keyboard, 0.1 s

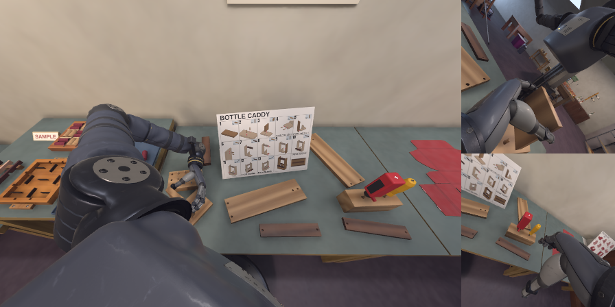R 547 330 13, 0 100 0, 20 0 98, 96, tips 15 -12 123, 21 106 124, 4 106 125, -13 107 122, -28 104 102. L -168 499 210, -56 4 -82, -83 -4 56, 94, tips 15 11 123, 21 -97 125, 4 -98 125, -12 -99 122, -27 -88 110. Base. Head 40 51. Camera 646, 0 77 63, 100 0 0

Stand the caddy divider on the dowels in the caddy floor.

L> a1 f3 s1 e1 l1 x15
